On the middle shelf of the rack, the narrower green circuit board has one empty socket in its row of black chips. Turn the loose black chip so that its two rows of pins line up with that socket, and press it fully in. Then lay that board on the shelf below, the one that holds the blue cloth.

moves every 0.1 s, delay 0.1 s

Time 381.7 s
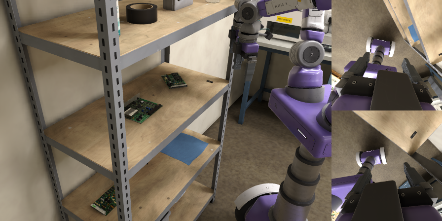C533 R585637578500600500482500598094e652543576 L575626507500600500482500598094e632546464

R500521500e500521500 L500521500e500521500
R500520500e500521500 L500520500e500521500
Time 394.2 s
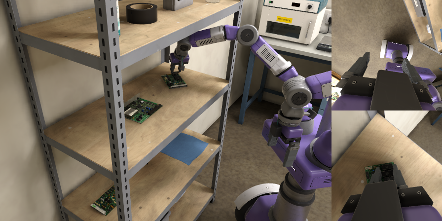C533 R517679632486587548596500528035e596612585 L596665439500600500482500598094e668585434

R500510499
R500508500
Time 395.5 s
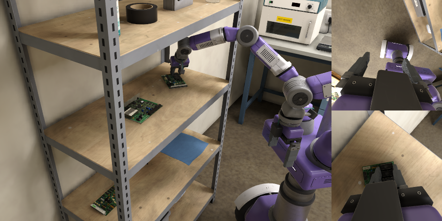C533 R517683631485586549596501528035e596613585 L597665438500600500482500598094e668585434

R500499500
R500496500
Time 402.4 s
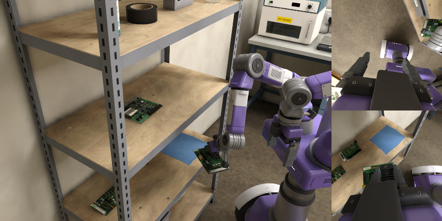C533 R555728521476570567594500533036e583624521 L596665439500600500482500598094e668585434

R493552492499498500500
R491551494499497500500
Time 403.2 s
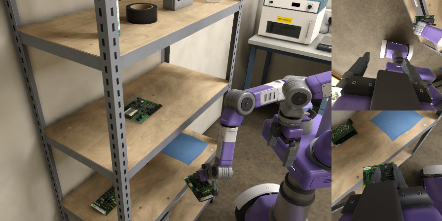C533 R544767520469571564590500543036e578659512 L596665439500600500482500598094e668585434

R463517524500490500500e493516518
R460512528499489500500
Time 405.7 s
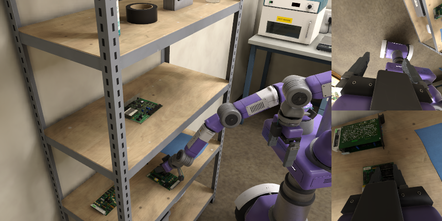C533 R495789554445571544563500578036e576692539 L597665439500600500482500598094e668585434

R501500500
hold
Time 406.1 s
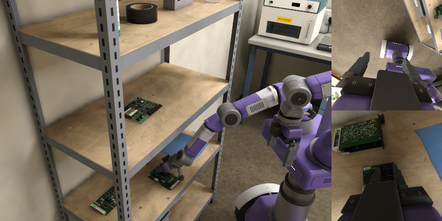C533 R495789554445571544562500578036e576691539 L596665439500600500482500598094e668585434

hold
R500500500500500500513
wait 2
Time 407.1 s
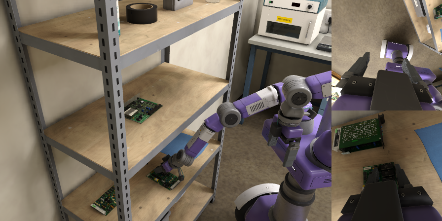C533 R495788554445571544562500578049e576691539 L596665439500600500482500598094e668585434

R507483491
R513481482
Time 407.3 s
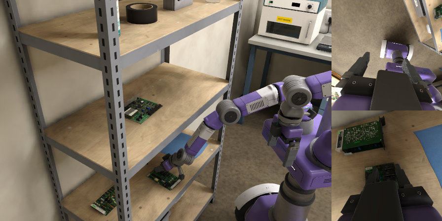C533 R496785553445571544562500578049e574687538 L596665439500600500482500598094e668585434

R520484471
R525489463
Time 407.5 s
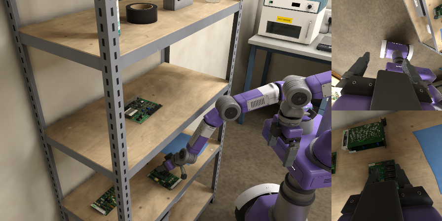C533 R499781548445571544562500578049e573679535 L596665439500600500482500598094e668585434

R529491458
R530492456
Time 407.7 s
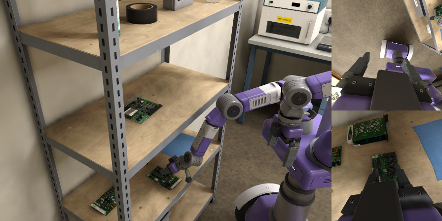C533 R505779540445571544562500578049e573674530 L596665439500600500482500598094e668585434

R530493456
R530493456
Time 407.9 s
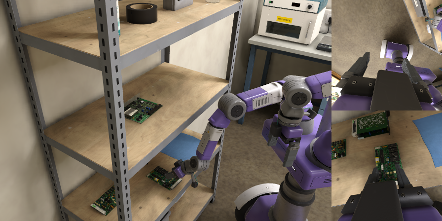C533 R511777530445571544562500578049e574670523 L596665439500600500482500598094e668585434

R530493456
R528494460
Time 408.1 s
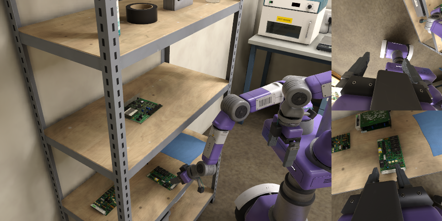C533 R518775520445571544562500578049e576668517 L596665439500600500482500598094e668585434

R523496469
R515497479
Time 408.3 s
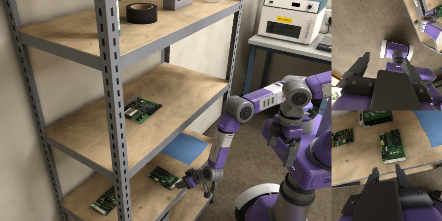C533 R523774512445571544562500578049e578666512 L596665439500600500482500598094e668585434

R507499490
hold
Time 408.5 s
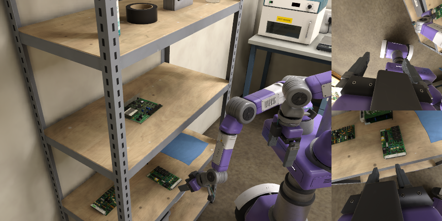C533 R526774508445571544562500578049e580665509 L596665439500600500482500598094e668585434

hold
R499500500
Re498500504
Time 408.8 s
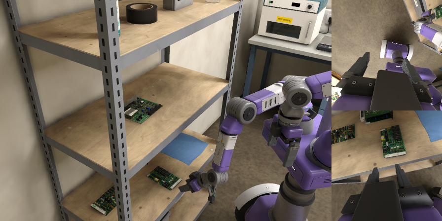C533 R526774508445571544562500578049e580665508 L596665439500600500482500598094e668585434

hold
hold
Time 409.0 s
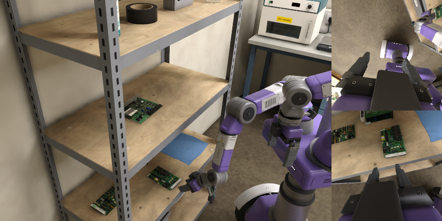C533 R526774508445571544562500578049e580666509 L596665439500600500482500598094e668585434

hold
hold
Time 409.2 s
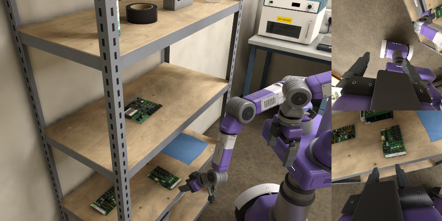C533 R526774508445571544562500578049e580666509 L596665439500600500482500598094e668585434

R500500500
hold
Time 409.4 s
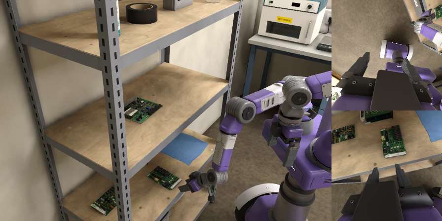C533 R526774508445571544562500578049e580666509 L596665439500600500482500598094e668585434

hold
hold
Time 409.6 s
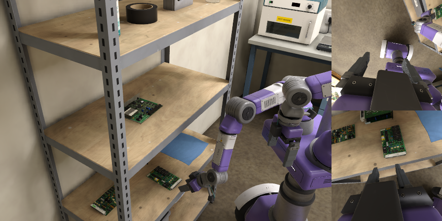C533 R526774508445571544562500578049e580666509 L596665439500600500482500598094e668585434

hold
hold
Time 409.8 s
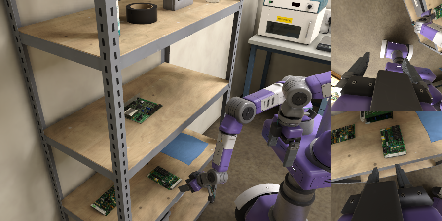C533 R526774508445571544562500578049e580666509 L596665439500600500482500598094e668585434

done
